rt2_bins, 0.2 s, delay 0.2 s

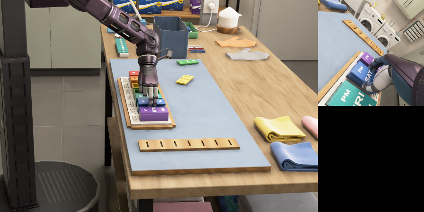R 248 -616 74, 0 0 -100, -28 -96 0, 35, tips 12 15 105, 20 63 105, 5 63 105, -9 35 47, -18 35 43. Base. Camera -393 -2088 773, 38 83 -41, 92 -39 5

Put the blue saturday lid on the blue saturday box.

0 128 128 127 128 128 128 191 128 128 128 128 128 128 128 128 128 128 128 128 128 128 128 128 128 128
